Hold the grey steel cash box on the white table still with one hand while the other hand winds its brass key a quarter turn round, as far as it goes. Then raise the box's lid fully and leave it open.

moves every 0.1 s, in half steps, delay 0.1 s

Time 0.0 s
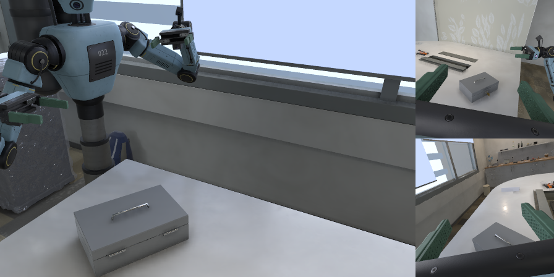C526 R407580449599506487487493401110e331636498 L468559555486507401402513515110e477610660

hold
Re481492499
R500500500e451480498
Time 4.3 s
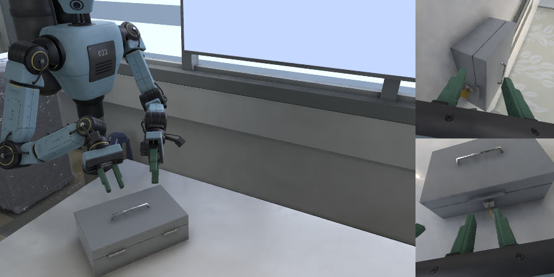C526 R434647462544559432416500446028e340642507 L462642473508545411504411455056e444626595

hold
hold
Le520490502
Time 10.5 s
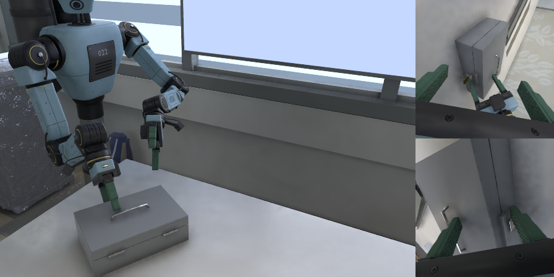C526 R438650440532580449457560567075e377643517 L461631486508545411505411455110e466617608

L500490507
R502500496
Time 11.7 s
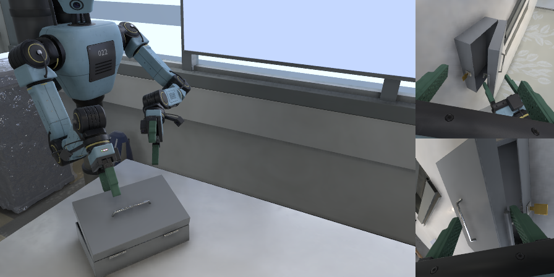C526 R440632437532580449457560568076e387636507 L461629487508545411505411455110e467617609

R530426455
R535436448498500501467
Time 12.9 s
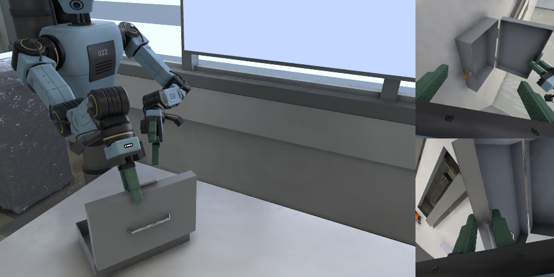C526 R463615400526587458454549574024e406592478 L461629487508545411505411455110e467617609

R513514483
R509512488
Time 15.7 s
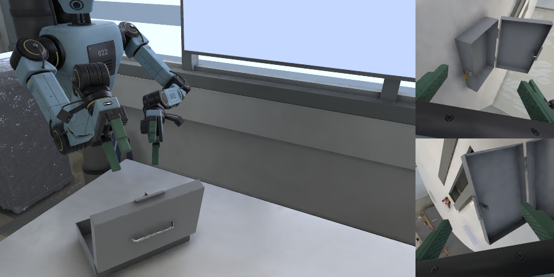C526 R452598418539569439463572559109e399616488 L461629487508545411505411455110e467617609

hold
hold
hold
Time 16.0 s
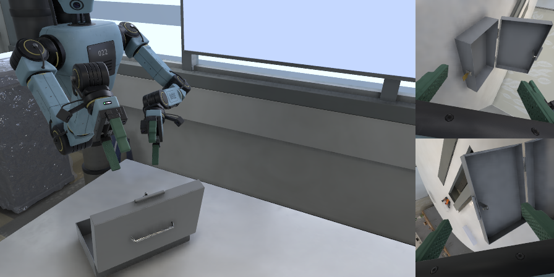C526 R452598418538570439463572559109e399616488 L461629487508545411505411455110e467617609

hold
R499498503
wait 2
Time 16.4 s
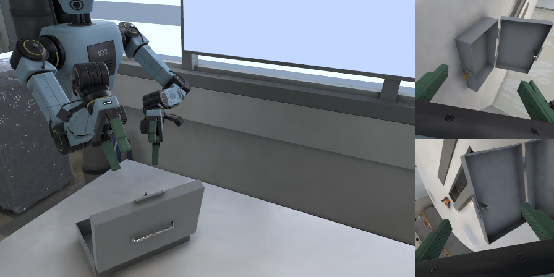C526 R452597418538570439463572559109e399616488 L461629487508545411505411455110e467617609

hold
hold
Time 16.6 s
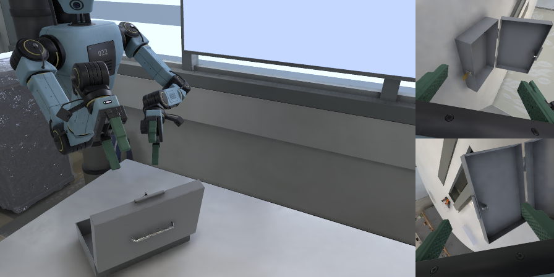C526 R452597418538570439463572559109e399616488 L461629487508545411505411455110e467617609

hold
hold
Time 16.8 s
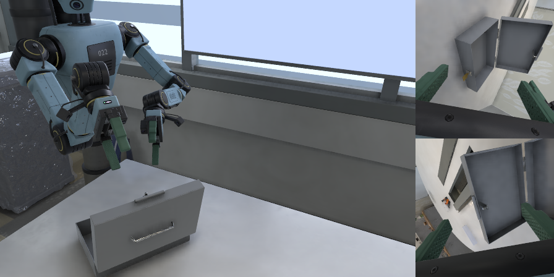C526 R452597418538570439463572559109e399616488 L461629487508545411505411455110e467617609

hold
hold
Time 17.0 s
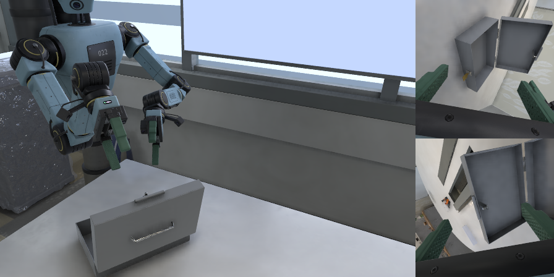C526 R452597418538570439463572559109e399616488 L461629487508545411505411455110e467617609

hold
hold
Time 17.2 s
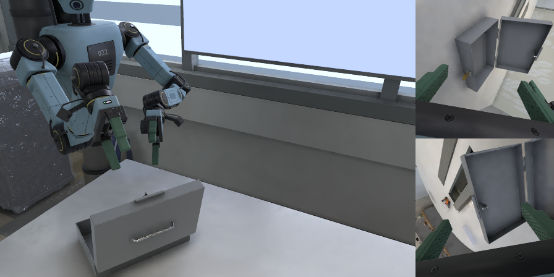C526 R452597418538570439463572559109e399616488 L461629487508545411505411455110e467617609

done
